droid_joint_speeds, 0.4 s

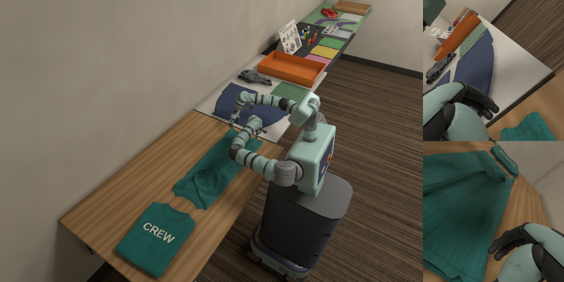R joints 73 52 -51 64 132 -86 -36, 615 -209 73, 0 0 -100, 16 99 0, 45, tips 12 10 105, 18 68 105, 3 68 105. L joints 89 12 -70 84 88 -66 28, 423 -205 73, 0 0 -100, -17 99 0, 45, tips 13 -11 104, 18 -68 105, 4 -68 105. Torso joints 190. Base. Camera -93 1117 1302, 41 -61 -68, -83 -56 0

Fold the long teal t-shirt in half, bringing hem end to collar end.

[0.00, -0.02, 0.00, -0.02, 0.02, -0.03, -0.04, 0.44, 0.000, 0.000, 0.000, 0.000, 0.000, 0.000, 0.000, 0.000, 0.000, 0.01, -0.06, 0.00, -0.05, 0.02, 0.00, -0.06, 0.45, 0.000, 0.000, 0.000, 0.000, 0.000, 0.000, 0.000, 0.000, 0.000, 0.000, 0.000, 0.000, 0.000]
